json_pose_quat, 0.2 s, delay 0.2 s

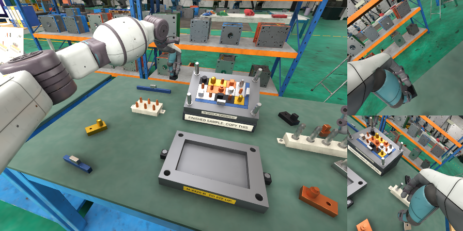R 621 -303 172, 0 0 -100, 98 17 0, 34, tips 21 31 153, 34 85 154, 9 86 155. L 1047 259 89, -1 -1 -100, -98 19 0, 11, tips 22 -38 153, 34 -70 154, 8 -69 154. Base. Camera 261 25 424, 76 23 -61, 29 -96 0
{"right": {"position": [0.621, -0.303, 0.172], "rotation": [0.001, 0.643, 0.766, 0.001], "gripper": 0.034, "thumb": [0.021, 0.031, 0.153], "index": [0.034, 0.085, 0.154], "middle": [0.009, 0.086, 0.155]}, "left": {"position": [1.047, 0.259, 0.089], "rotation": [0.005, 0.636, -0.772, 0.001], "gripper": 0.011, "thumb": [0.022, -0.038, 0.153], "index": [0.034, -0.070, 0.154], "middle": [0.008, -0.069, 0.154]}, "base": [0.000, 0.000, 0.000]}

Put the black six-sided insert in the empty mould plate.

{"right": {"position": [0.621, -0.302, 0.173], "thumb": [0.022, 0.031, 0.153]}, "left": {"position": [1.046, 0.259, 0.091], "rotation": [0.004, 0.636, -0.772, 0.000], "gripper": 0.000, "thumb": [0.023, -0.053, 0.149], "index": [0.033, -0.062, 0.152], "middle": [0.008, -0.062, 0.151]}, "base": [-0.057, 0.000, 0.000]}
